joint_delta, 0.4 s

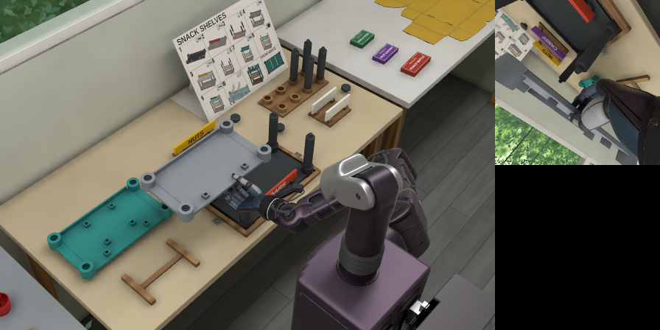R joints 51 56 -95 102 -45 -51 -57, 566 -231 227, 88 7 47, 46 6 -88, 8, tips 14 32 103, 19 52 105, 4 54 105, -10 53 102, -23 50 92. Torso joints 793. Base. Camera -229 547 1405, 49 -51 -71, -72 -70 1

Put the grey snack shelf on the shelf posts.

R494591533442386617652492t504522488i499488495m500492498r499498500l500500500 B500500500
